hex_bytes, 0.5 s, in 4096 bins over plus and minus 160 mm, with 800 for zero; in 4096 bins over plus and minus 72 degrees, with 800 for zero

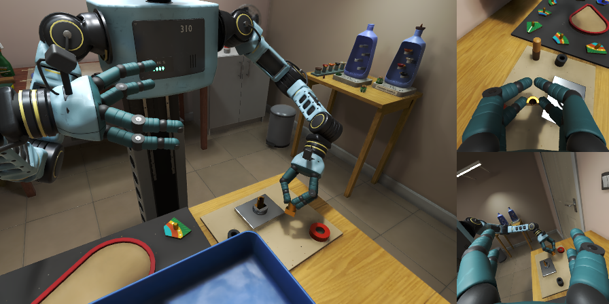R -98 160 366, 87 7 48, 42 37 -83, 112, tips 19 -66 131, 19 66 131, -19 66 131, -19 -66 131. L 191 474 495, -41 68 -61, -83 0 56, 1, tips 19 9 129, 19 -9 128, -19 -17 131, -19 17 131. Base. Camera 1381, 3 55 83, 100 -5 0

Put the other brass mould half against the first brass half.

80080080080080080000080080080080080080080080080080080080084A94F7DE9A880C680FD8800800800800800800800800800800800800800800800
